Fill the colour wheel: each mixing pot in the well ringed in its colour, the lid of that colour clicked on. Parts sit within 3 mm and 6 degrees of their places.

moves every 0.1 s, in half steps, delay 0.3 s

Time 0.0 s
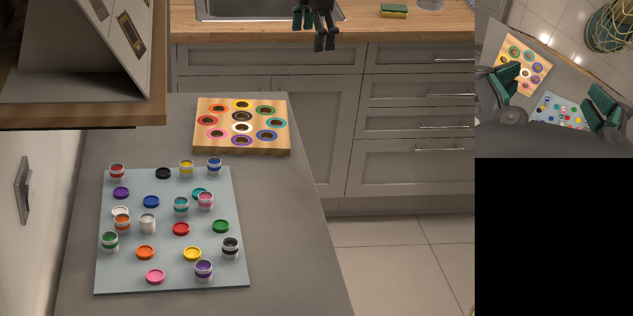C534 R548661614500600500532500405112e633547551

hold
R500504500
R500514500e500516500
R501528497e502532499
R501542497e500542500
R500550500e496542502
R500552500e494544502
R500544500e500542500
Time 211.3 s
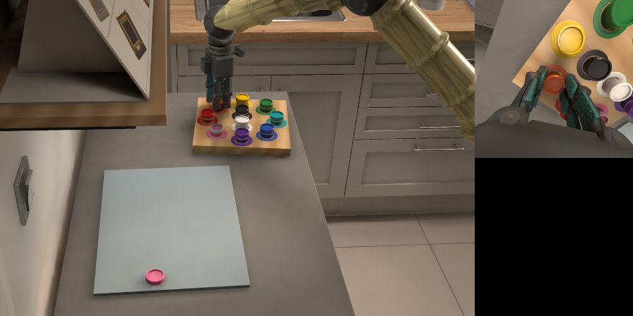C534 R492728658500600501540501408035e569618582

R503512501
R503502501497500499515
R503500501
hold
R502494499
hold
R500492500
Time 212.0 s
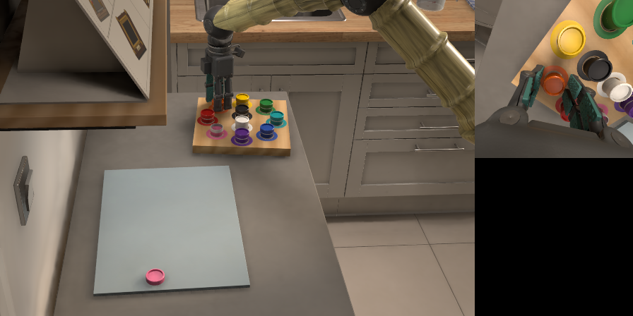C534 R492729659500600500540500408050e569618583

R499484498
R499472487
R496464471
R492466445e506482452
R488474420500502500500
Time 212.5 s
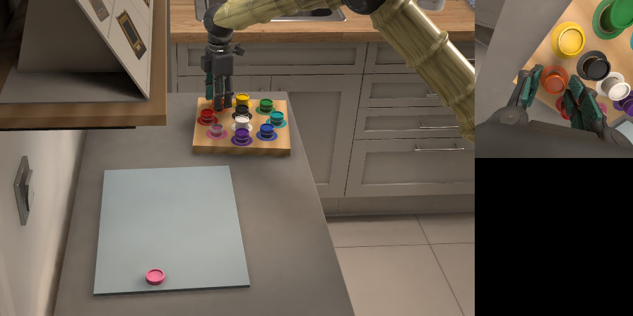C534 R492726659500600500540500408050e570616582

R485486404
R485492398
R484498396500502500500e503490425
R483498394e502494423
R482498392e503494427
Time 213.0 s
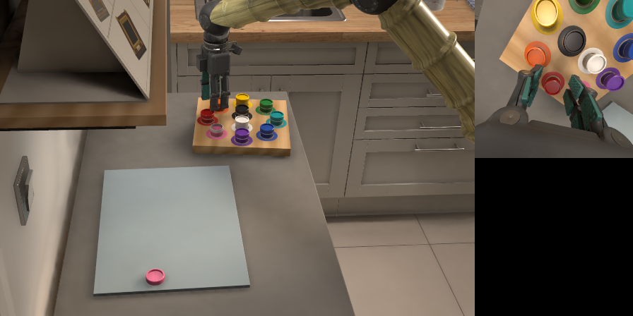C534 R489720637500600500539500408050e572611566

R486498395e505496430
R484500396500502500500
R483500394
R483498394
R483498394497502499500e507504436
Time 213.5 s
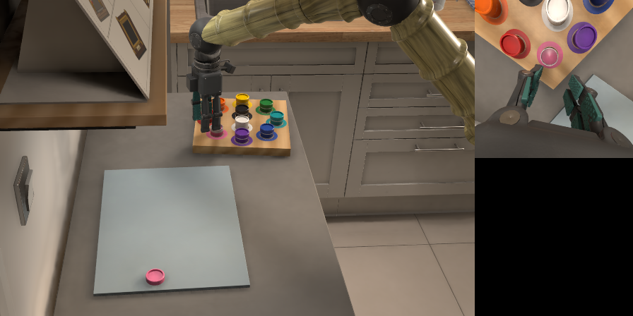C534 R484720609500600501538501408050e573610545

R483498394e507508434
R483500394500502500500e507508436
R483500394e510508437
R484500396e509510440
R484500396498502501500e511512443
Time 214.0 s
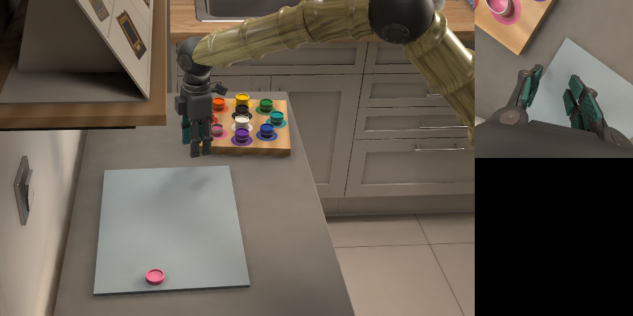C534 R479720583500600501537501407050e575611527

R483500394e511514443
R483498394e509518444
R483498394e508518447
R482500397500502500500e507520451
R482498397e507520451
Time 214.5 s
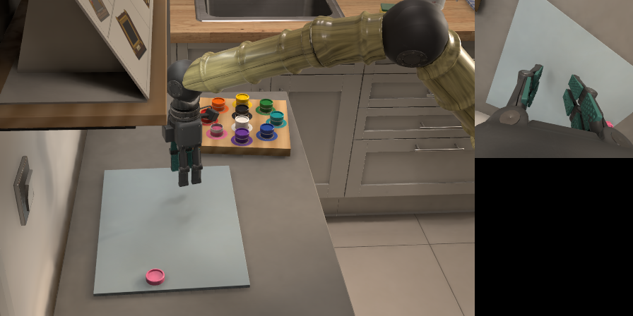C534 R474720551500600501535501406050e578615511

R486500395497502499500e506512469
R483500394498502501500e503502488
R482500397e501498502
R484500396500502500500e498506496
R484504400e493508499
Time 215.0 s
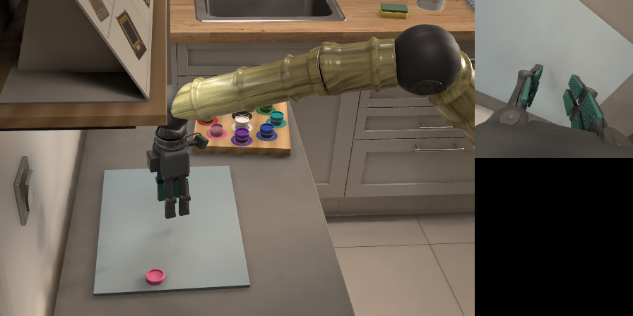C534 R470720526500600500534500406050e579619500

R486512410e491512493
R488522431e488512498
R494530450e485512506
R496530471498502501500
R497526488
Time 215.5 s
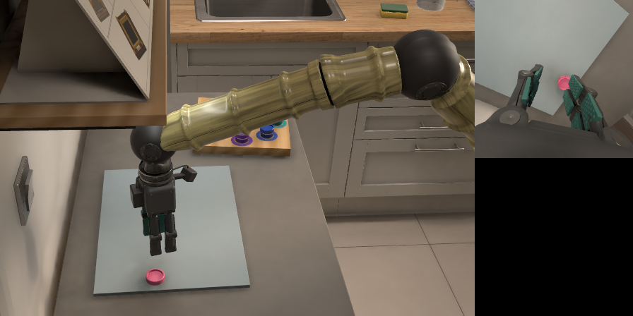C534 R466721500500600501533501406050e577622499

R500518496
R502510499
R500502500
hold
hold
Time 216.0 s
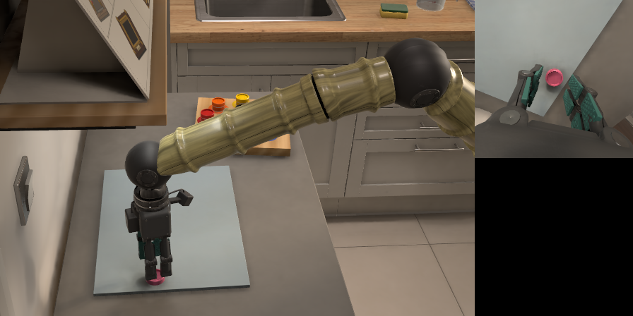C534 R465728494500600501532501405050e575624499

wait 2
R500510500
R499520498
R499526498
R499524498
R502520499
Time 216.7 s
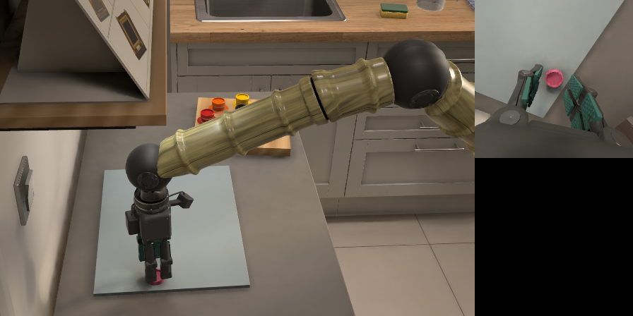C534 R464730494500600501532501405050e575625499

R502512499
R500506500
hold
hold
R500498500500500500486
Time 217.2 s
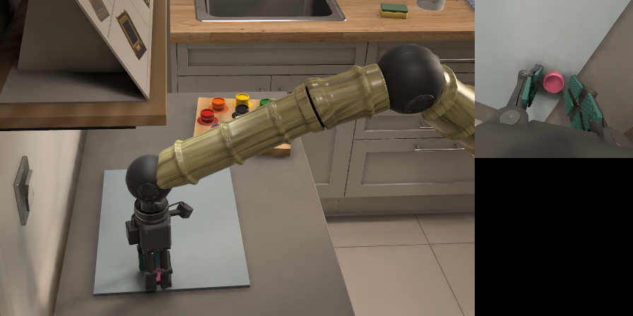C534 R464735494500600501532501405050e573627499

hold
R502500499
hold
hold
R500500500
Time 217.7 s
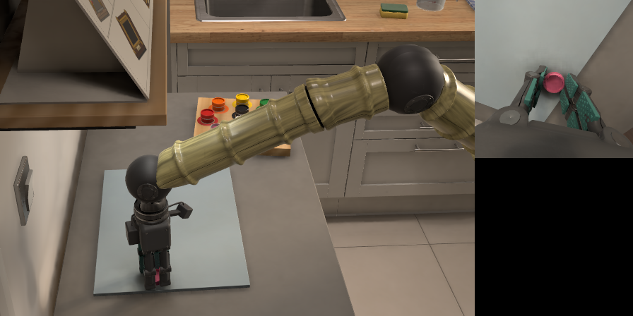C534 R464735494500600501532501405036e573627499

R500500500500500500490
R500500500500500500464
hold
hold
hold
hold
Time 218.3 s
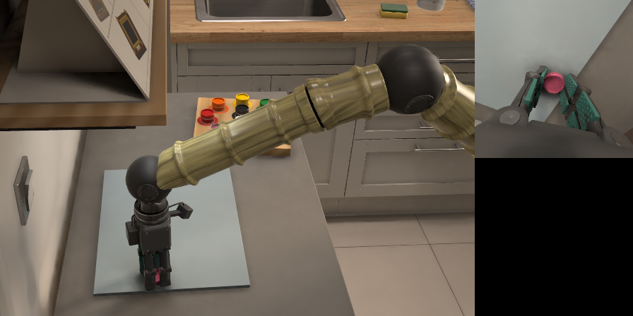C534 R464735494500600501532501405035e573627499

R501482502
R502464504
R504444515499500503500
R507436532
R514440559497500503500
R520458583497500503500e525454537
R522478597500500504500
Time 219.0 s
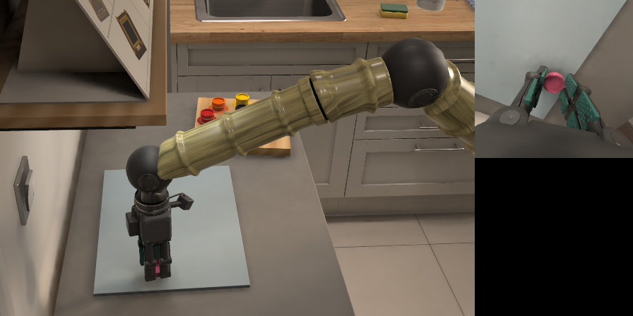C534 R465725497499600500532501405035e577621502

R521492600500500504500
R522498602500500504500
R524498603500500504500
R524498603500500504500
R523500601500500504500e511472556
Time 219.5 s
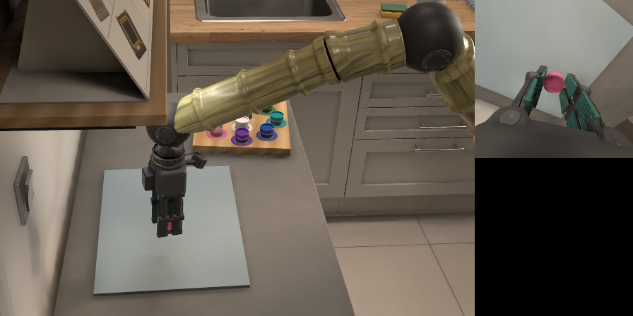C534 R471719523494600498532500405035e582609514

R524500601500500504500e509476557
R523498601498500505500e511476561
R524498603
R524498601500500504500
R524500601500500504500
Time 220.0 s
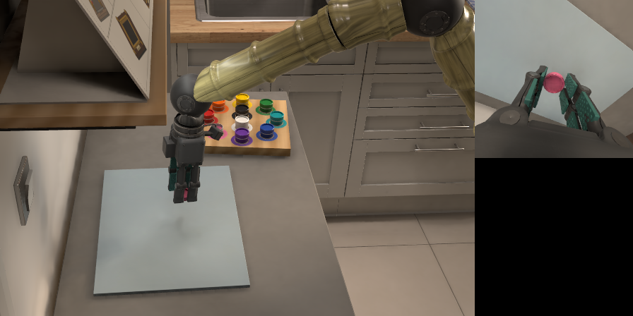C534 R477719550489599496532500405035e585602531

R524498601498500505500
R524500601498500505500
R522500602500500504500e512490564
R522500602500500504500e511492563
R523498601500502504500
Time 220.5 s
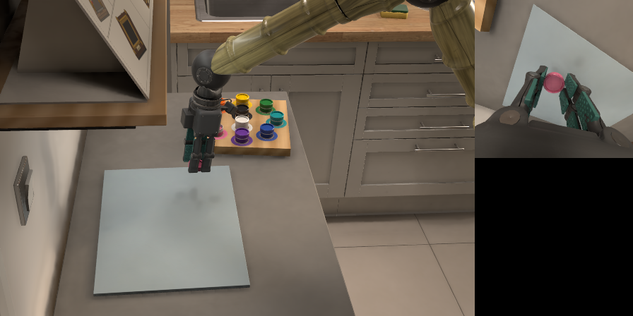C534 R483719575485599495532500405035e589597552

R526498602500502504500
R523498601500500504500
R520500594500500504500
R520502587500500504500
R518504573500500504500
